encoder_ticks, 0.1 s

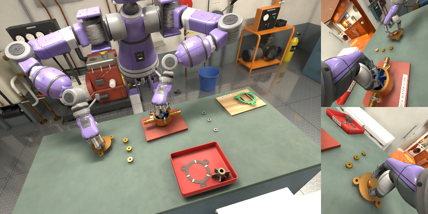R joints 113 80 -120 123 -146 38 -117, 432 -294 43, 0 1 -100, 99 17 0, 30, tips 15 24 124, 24 69 125, 6 70 125, -10 43 56. L joints 110 38 -109 128 36 -55 64, 413 4 91, 5 0 -100, -72 69 -4, 16, tips 15 -28 124, 24 -59 125, 5 -58 124, -10 -43 56. Torso joints 433. Base. Camera 952 -94 607, -74 14 -66, 28 95 -12
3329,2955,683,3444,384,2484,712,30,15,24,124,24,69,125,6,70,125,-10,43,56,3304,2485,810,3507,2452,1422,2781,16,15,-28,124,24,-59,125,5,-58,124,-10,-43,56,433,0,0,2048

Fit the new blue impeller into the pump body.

3331,2954,683,3443,388,2485,709,15,17,43,119,23,60,123,6,59,121,-10,42,57,3286,2485,804,3493,2435,1432,2779,1,19,-55,114,21,-44,119,5,-45,118,-10,-43,56,433,0,0,2048
